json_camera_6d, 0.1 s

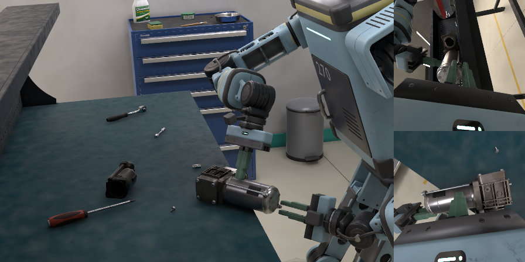R 112 113 1458, -22 98 -2, -82 -17 55, 0. L 226 198 1454, -81 -17 56, -19 98 3, 14. Base. Camera 697, -5 -94 -34
{"right": {"position": [0.112, 0.113, 1.458], "rotation": [-0.533, -0.133, -0.836, -0.818, -0.172, 0.549], "gripper": 0.000}, "left": {"position": [0.226, 0.198, 1.454], "rotation": [0.556, 0.076, 0.828, -0.185, 0.982, 0.035], "gripper": 0.014}, "base": [0.000, 0.000, 0.000]}

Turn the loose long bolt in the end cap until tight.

{"right": {"position": [0.113, 0.123, 1.462], "rotation": [-0.537, -0.122, -0.835, -0.818, -0.170, 0.550], "gripper": 0.000}, "left": {"position": [0.225, 0.199, 1.453], "rotation": [0.542, 0.143, 0.828, -0.224, 0.974, -0.021], "gripper": 0.000}, "base": [0.000, 0.000, 0.000]}
